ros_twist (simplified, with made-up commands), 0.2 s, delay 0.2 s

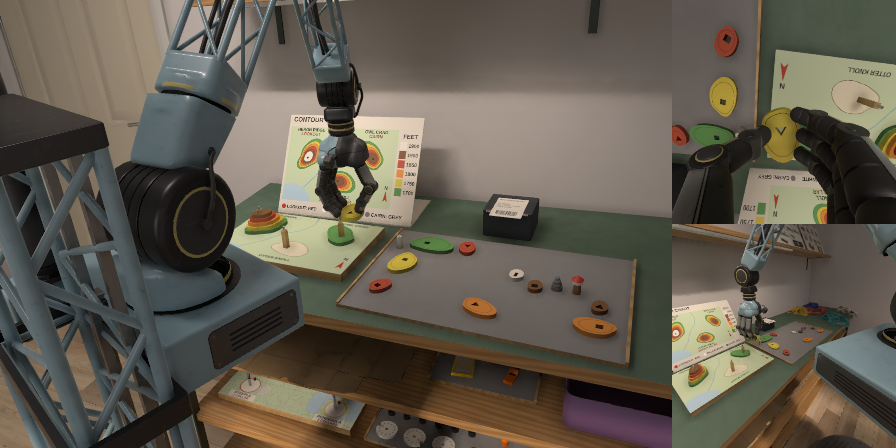R 609 248 145, 0 0 -100, -39 92 0, 32, tips 0 -29 176, 30 17 178, 0 26 178, -30 26 178. Base. Camera -219 -661 661, 59 69 -42, 73 -68 -9

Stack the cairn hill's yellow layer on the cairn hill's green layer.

twist: {linear: {x: 0.026, y: 0.084, z: -0.056}, angular: {x: 0.01, y: -0.02, z: 0.71}}
gripper: {position: 0.017}
thumb: {thumb_x: 0.000, thumb_y: 0.000, thumb_z: 0.000}
index: {index_x: 0.000, index_y: 0.000, index_z: 0.000}
middle: {middle_x: 0.000, middle_y: 0.000, middle_z: 0.000}
ring: {ring_x: 0.000, ring_y: 0.000, ring_z: 0.000}
cmd_vel: {linear: {x: 0.000, y: 0.000}, angular: {z: 0.00}}
